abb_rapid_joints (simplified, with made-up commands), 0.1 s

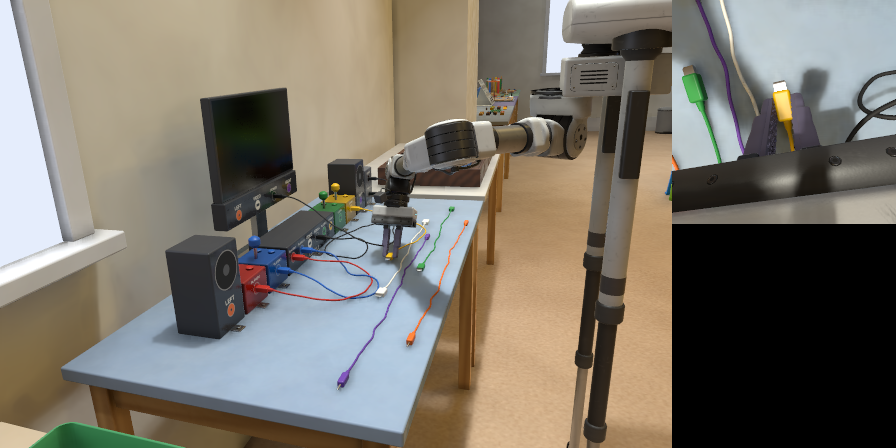R joints -60 96 108 125 -73 -94 -154, 631 93 22, 3 42 -91, 100 -5 1, 16. Torso joints 592. Base. Camera 301 1341 500, 34 -89 -29, -94 -34 -6
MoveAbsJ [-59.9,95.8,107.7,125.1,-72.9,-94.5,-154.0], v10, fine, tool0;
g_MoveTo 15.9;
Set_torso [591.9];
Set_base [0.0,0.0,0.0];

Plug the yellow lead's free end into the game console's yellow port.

MoveAbsJ [-60.2,97.6,105.4,126.6,-73.8,-94.7,-149.6], v150, fine, tool0;
g_MoveTo 0.0;
Set_base [-0.1,0.0,0.0];
